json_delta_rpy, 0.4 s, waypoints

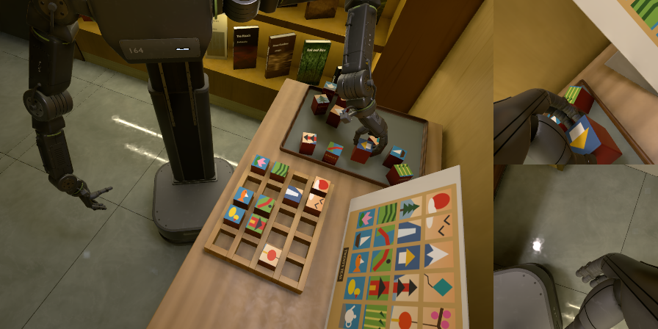R 179 -331 550, -40 68 -61, 43 -45 -78, 81, tips 13 -10 103, 18 89 104, 3 90 105, -11 90 102, -24 88 86. L 323 561 962, 0 0 -100, -52 -86 0, 39, tips 13 -13 104, 20 -65 105, 5 -65 105, -8 -34 53, -17 -33 47. Base. Camera 818 113 1608, -58 11 -81, 13 99 4

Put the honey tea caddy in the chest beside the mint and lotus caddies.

{"right": {"position": {"x": -0.1, "y": -0.2, "z": -0.1}, "thumb": {"thumb_x": 0.0, "thumb_y": 0.1, "thumb_z": 0.0}, "index": {"index_x": 0.0, "index_y": -0.1, "index_z": 0.0}, "ring": {"ring_x": 0.0, "ring_y": -0.1, "ring_z": 0.0}}, "left": {"position": {"x": 32.0, "y": -53.0, "z": 33.5}, "rotation": {"roll": 0.0, "pitch": 0.1, "yaw": -34.9}, "grip": 0.30, "thumb": {"thumb_x": 0.9, "thumb_y": -18.8, "thumb_z": -3.8}, "index": {"index_x": -1.0, "index_y": 9.9, "index_z": -1.7}, "middle": {"middle_x": 0.0, "middle_y": 10.8, "middle_z": -2.9}, "ring": {"ring_x": 0.1, "ring_y": 0.0, "ring_z": -3.2}, "little": {"little_x": 0.0, "little_y": -0.5, "little_z": -3.1}}, "base": {"forward": -0.1, "left": 0.0, "turn_left": 0.0}}
